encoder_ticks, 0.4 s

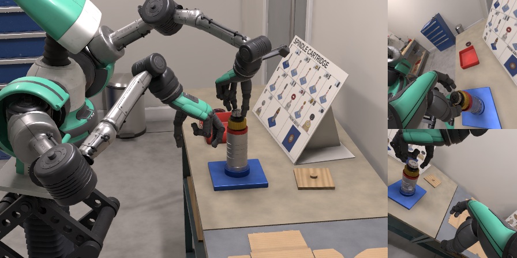R joints 94 62 -60 132 -105 91 -124, 429 -148 219, 0 0 -100, 98 19 0, 67, tips 15 6 125, 24 87 126, 6 87 126, -10 40 66, -21 39 60. L joints 133 0 -131 59 133 -115 166, 511 88 209, 1 -1 -100, 59 -81 1, 42, tips 15 -18 124, 24 -75 125, 6 -75 125, -10 -40 66, -22 -40 59. Torso joints 232. Camera 600 -1528 875, -12 91 -41, 99 12 -2
3113,2749,1363,3549,849,3078,633,67,15,6,125,24,87,126,6,87,126,-10,40,66,-21,39,60,3557,2044,556,2719,3559,734,3942,42,15,-18,124,24,-75,125,6,-75,125,-10,-40,66,-22,-40,59,232

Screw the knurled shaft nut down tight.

3113,2749,1363,3549,849,3078,633,67,15,6,125,24,88,126,6,87,126,-10,40,65,-21,39,60,3557,2045,557,2720,3558,734,3940,20,15,-31,124,24,-62,125,6,-62,125,-10,-41,66,-22,-40,59,232
